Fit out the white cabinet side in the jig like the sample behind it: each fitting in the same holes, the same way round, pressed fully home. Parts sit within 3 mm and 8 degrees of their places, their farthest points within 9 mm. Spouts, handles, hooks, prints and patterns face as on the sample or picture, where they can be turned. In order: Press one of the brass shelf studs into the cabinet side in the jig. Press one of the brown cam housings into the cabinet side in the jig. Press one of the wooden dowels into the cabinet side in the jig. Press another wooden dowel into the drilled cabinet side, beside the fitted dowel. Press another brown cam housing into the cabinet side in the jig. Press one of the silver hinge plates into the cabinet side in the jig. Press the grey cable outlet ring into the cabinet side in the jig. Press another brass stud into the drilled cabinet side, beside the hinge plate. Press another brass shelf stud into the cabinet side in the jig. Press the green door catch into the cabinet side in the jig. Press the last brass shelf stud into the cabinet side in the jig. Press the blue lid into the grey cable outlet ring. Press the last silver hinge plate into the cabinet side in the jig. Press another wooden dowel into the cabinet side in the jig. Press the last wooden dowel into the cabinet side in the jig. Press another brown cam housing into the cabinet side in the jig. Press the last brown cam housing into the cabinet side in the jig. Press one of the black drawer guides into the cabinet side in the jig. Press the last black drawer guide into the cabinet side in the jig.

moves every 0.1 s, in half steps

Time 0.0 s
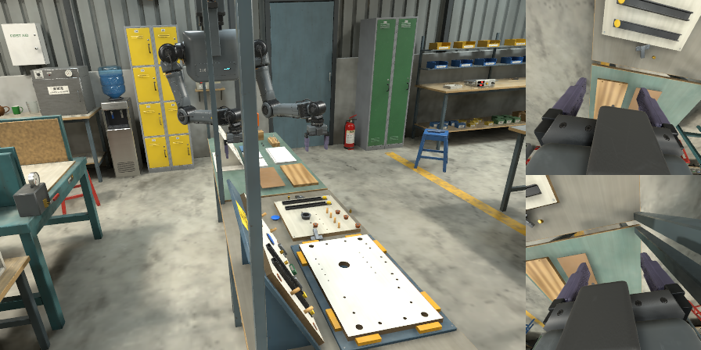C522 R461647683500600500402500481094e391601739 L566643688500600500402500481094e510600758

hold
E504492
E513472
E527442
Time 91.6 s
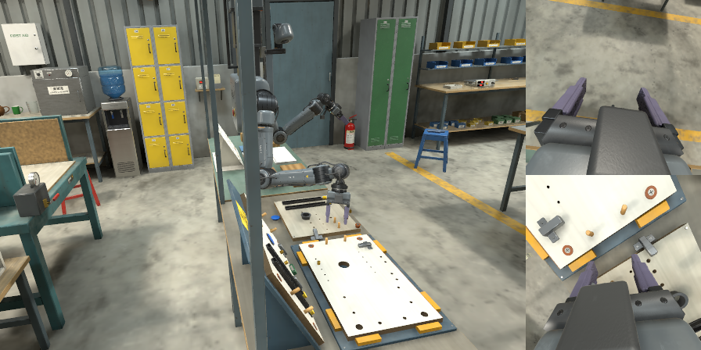C522 R571688573488594467402495520064e496657629 L630635810567572517518507402094e522650792

R475502530498534487500
R476504532497534489500
R476502532498534487500
R474502531499534486500
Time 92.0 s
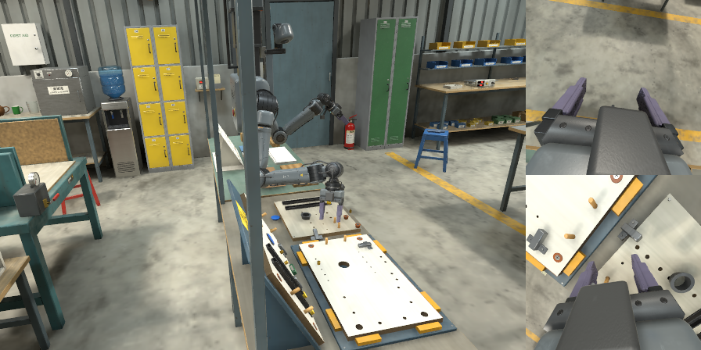C522 R565688581489594468413506548064e489657632 L630635810567572517518507402094e522650792

R471504536501532487500e470504531
R472504539503532488500e471504536
R472504539505534487500e471502534
R471504541506534485500
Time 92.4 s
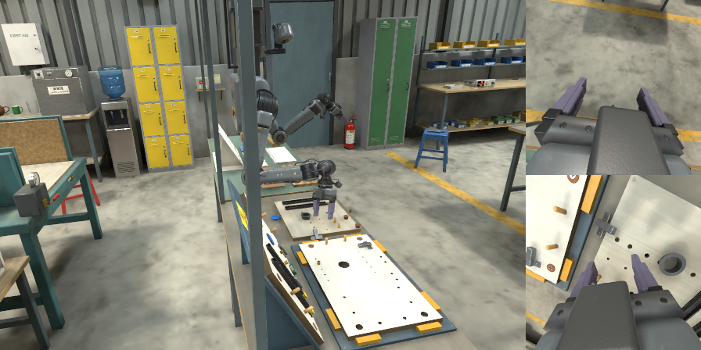C522 R559689588491596472426513566064e482658639 L630635810567572517518507402094e521650792

R468504546510532487500
R466506549514530488500
R465506551514530488500
R464504553516530489500
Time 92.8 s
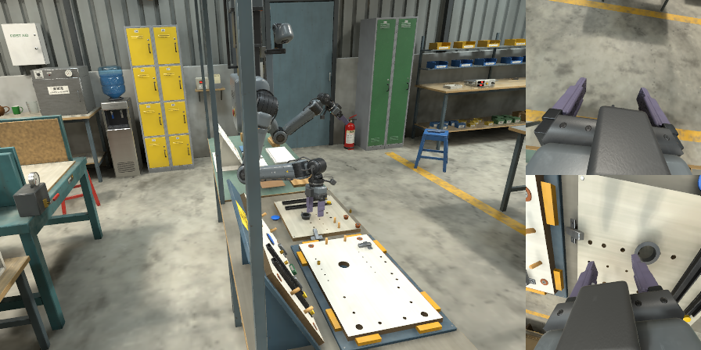C522 R551690600496599483449513585064e476658652 L630635810567572517518507402094e521650792

R463504555521528492500
R468506551522522494500
R477504538516516496500
R484502523510510499500
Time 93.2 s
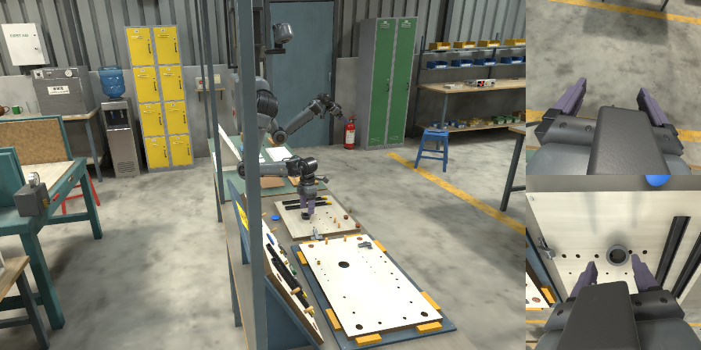C522 R544691610500600497464503593064e476657667 L630635810567572517518507402094e521650792

R492500509504504500500
hold
hold
hold
hold
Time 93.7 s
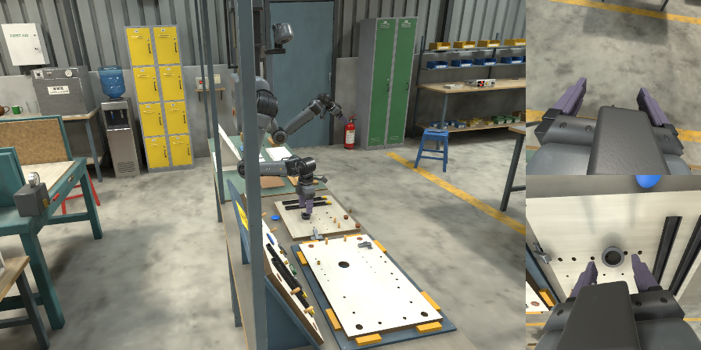C522 R543691612500600500467500594064e476657668 L630635810567572517518507402094e521650792

R503514499e489498487
R504526498e485498482
R501532498e491498495
R500528500
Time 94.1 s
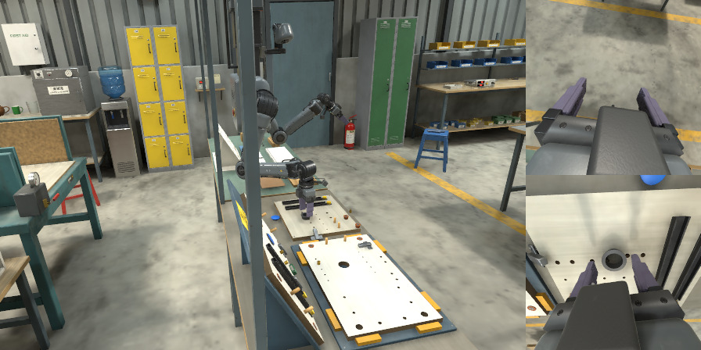C522 R543695611500600500467500594064e474657666 L630635810567572517518507402094e521650792

R502518501
hold
hold
R500500500500500500460
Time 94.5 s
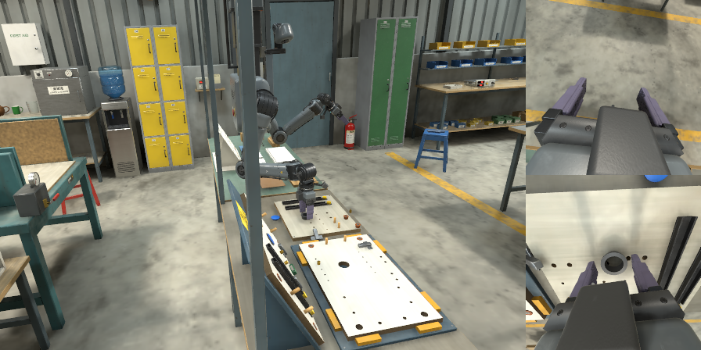C522 R544698611500600500467500594064e475657667 L630635810567572517518507402094e521650792

R499500502500500500460
R500500500500500500460
R500500500500500500460
R500500500500500500460
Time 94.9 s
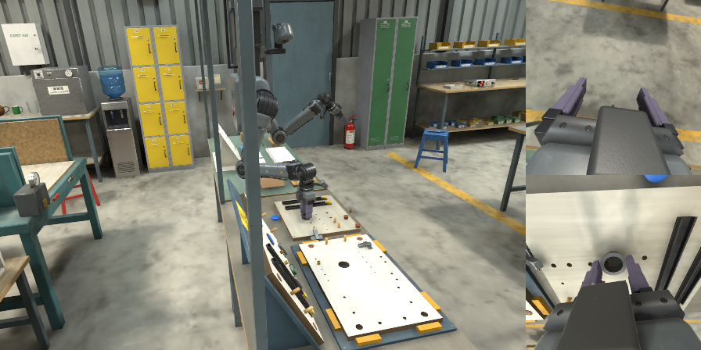C522 R543698611500600500467500594046e475657667 L630635810567572517518507402094e521650792

R500500500500500500490
R500500500500500500490
R500500500500500500490
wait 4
R500480500
R500462493
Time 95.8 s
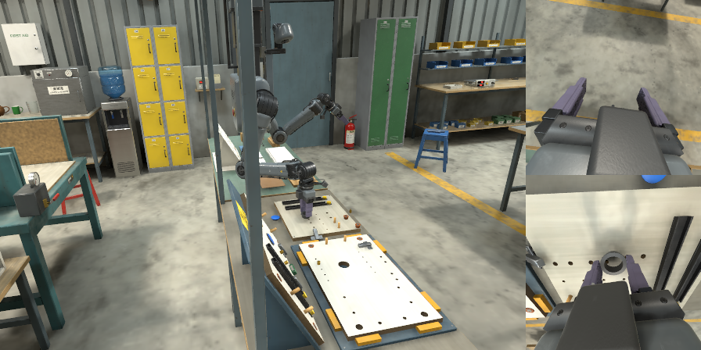C522 R543696611500600500467500594046e474657666 L630635810567572517518507402094e521650792

R496452467497494501500
R493452438495486501500
R491468413492480502500
R492488400492476502500
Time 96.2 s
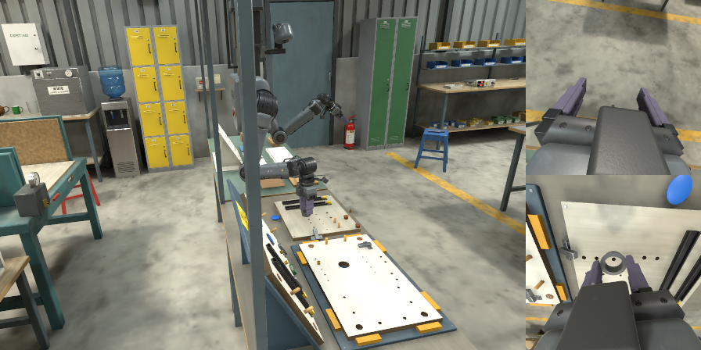C522 R542687596499600496456504590046e479659659 L630635810567572517518507402094e521650792

R497496396492474502500
R500496395493474503500
R502496394493472503500
R506496396493470503500
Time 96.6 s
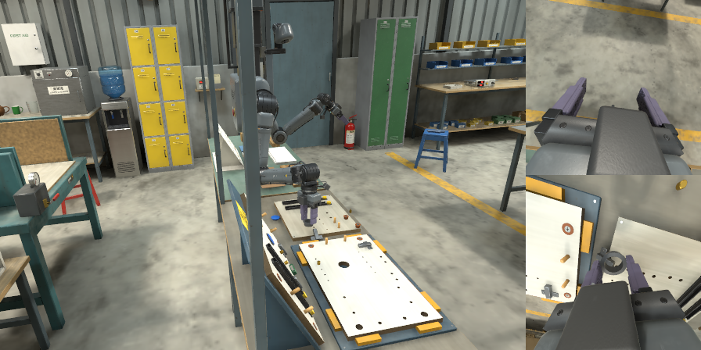C522 R542686573499600491438506578046e490660647 L630635810567572517518507402094e521650792

R511494399495470504500
R518494399497468505500
R524494398500466504500
R528494403501466503500
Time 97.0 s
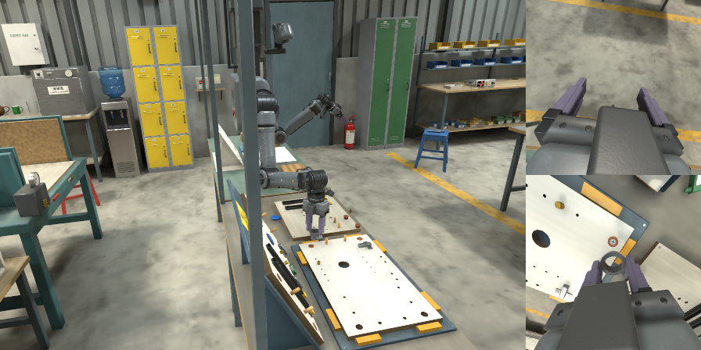C522 R545685554498599490422504563046e502658633 L630635810567572517518507402094e521650792

R534492408502466501500
R538492413503466502500
R541492415503466502500
R545492420504464500500
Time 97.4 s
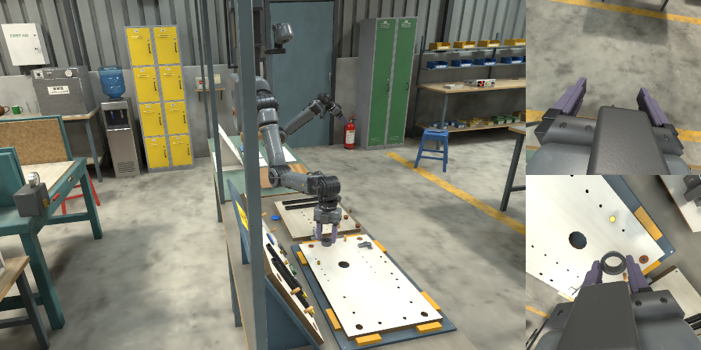C522 R553684534498600493409502541046e515650617 L630635810567572517518507402094e521650792

R550494428507464500500
R552496433507466500500
R546514446507472500500
R538534460505478499500
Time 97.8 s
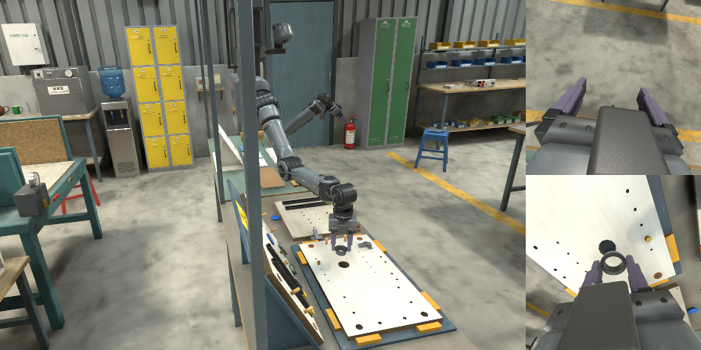C522 R564684519500600499401500517045e526635602 L630635810567572517518507402094e521650792

R521544480503488499500
R506542494
R499528502
hold
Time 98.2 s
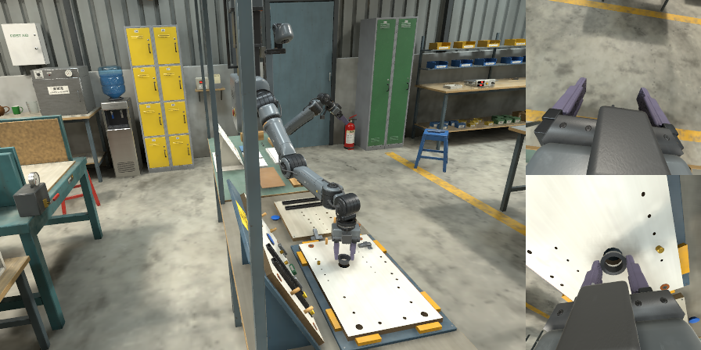C522 R566692517500600500401500511046e528631598 L630635810567572517518507402094e521650792

hold
hold
hold
R502506501
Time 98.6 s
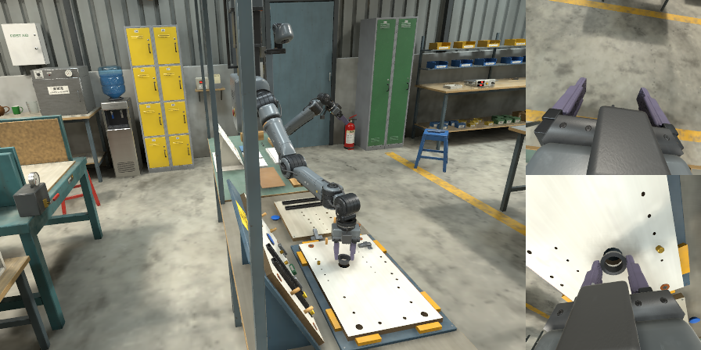C522 R566692517500600500401500512046e528631598 L630635810567572517518507402094e521650792

R503512499498500499500
R503512499
R500510500
R500508500
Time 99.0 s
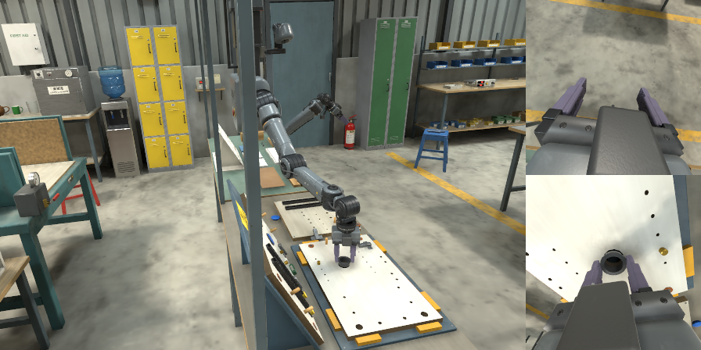C522 R567694517500600499401500512046e528631598 L630635810567572517518507402094e521650792

R500508500
R500510500
R500514500
R501516503
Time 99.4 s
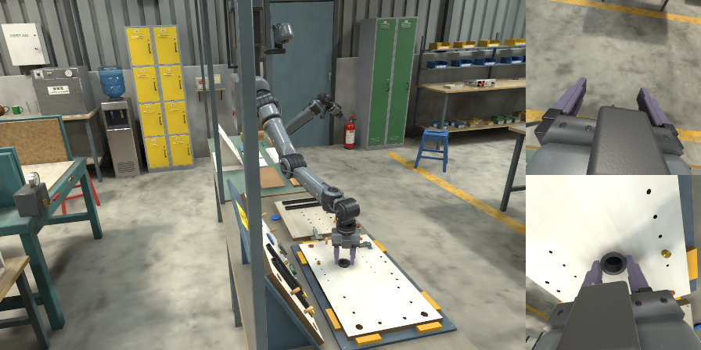C522 R567697517500600500401500512046e528631598 L630635810567572517518507402094e521650792

R501516503
R499512502
hold
R499504502
hold
R501504503500500500510
hold
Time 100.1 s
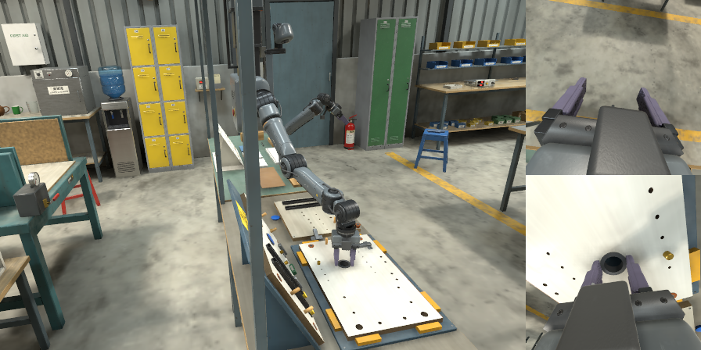C522 R567698517500600499401500512046e528631598 L630635810567572517518507402094e521650792

hold
hold
hold
R498494499
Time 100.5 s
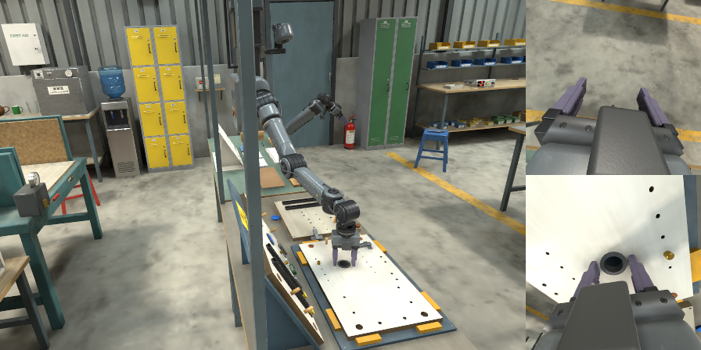C522 R567699517500600500401500512056e528631598 L630635810567572517518507402094e521650792

R499488497500500500476
R500490496
hold
hold
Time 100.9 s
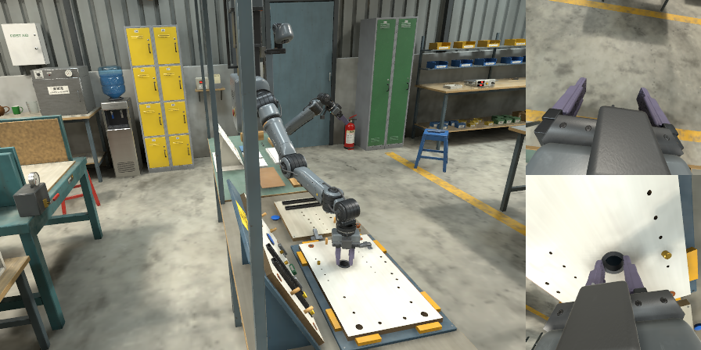C522 R567697516500600499401500512031e528630598 L630635810567572517518507402094e521650792

hold
hold
hold
R500508504502500501500
R499518506
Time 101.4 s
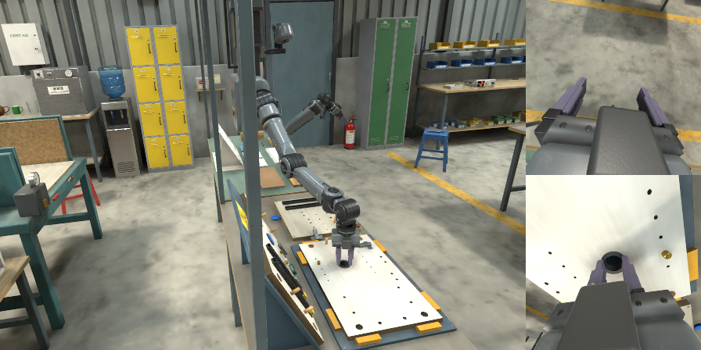C522 R567698517500600500401500512032e528630598 L630635810567572517518507402094e521650792

R497526510503500499500
R495538516
R495548520503498502500
R495556525
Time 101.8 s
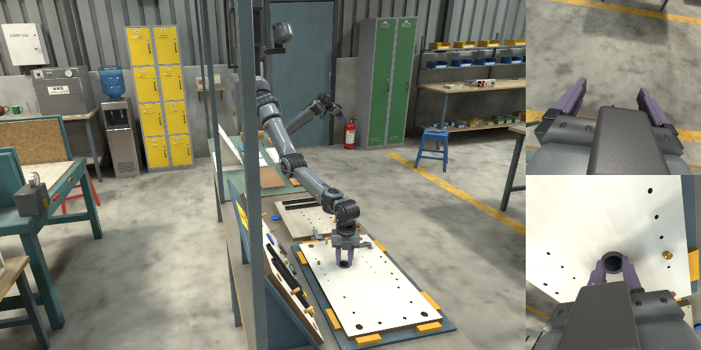C522 R567698517500600501401500511032e528630598 L630635810567572517518507402094e521650792

R494558526
hold
hold
R496538519
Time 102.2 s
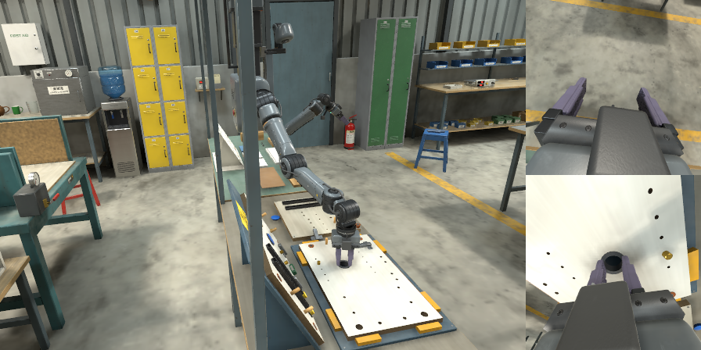C522 R567698517500600500401500511032e528631599 L631636809567572517518506402094e521650792

R497516510502500501500
R497480505498498499500
R495446504498496496496
R495444501492486490500
